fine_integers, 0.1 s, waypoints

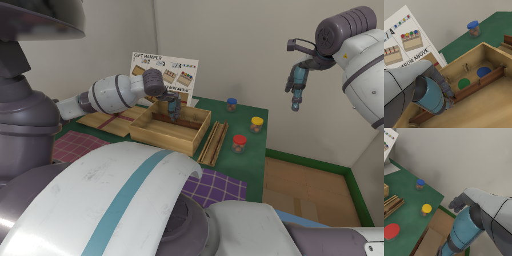R 689 -440 1081, -1 0 -100, 100 0 -1, 119, tips 21 -14 152, 30 130 154, 6 130 155. L 759 42 852, -2 -2 -100, -100 8 2, 1, tips 21 -47 153, 30 -69 155, 6 -69 155. Base. Camera 28 -269 1376, 77 23 -60, 29 -96 1
68902,-43962,108082,-22155,-22152,86,11900,2127,-1358,15191,2995,12957,15361,573,13025,15452,75853,4201,85172,21150,-22867,-21,125,2144,-4740,15316,3010,-6887,15459,575,-6922,15463,0,0,0

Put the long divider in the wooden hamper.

68941,-43978,108037,-22219,-22220,-9,11900,2124,-1353,15192,2996,12954,15362,572,13023,15453,75782,4235,84973,21187,-22897,-122,161,2155,-4765,15284,3010,-6987,15459,584,-6937,15451,-4,7,0
